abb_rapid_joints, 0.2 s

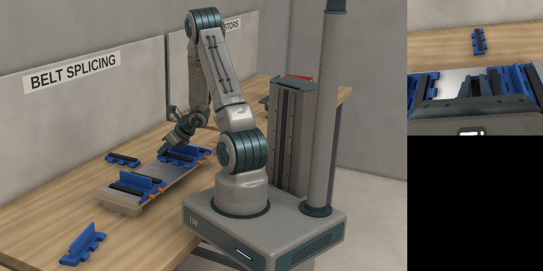R joints 104 35 -9 127 118 36 27, -33 -506 108, 24 -64 -73, -94 -35 0, 19. Torso joints 602. Base. Camera 884 839 802, -59 -72 -36, -77 63 0
MoveAbsJ [104.0,35.2,-9.1,127.4,117.8,36.2,26.7], vmax, fine, tool0;
g_MoveTo 19.2;
Set_torso [601.9];
Set_base [0.0,0.0,0.0];

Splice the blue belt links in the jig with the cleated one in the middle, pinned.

MoveAbsJ [103.6,35.5,-8.9,126.5,117.7,35.5,27.5], vmax, fine, tool0;
g_MoveTo 0.0;
Set_base [-0.1,0.0,0.0];
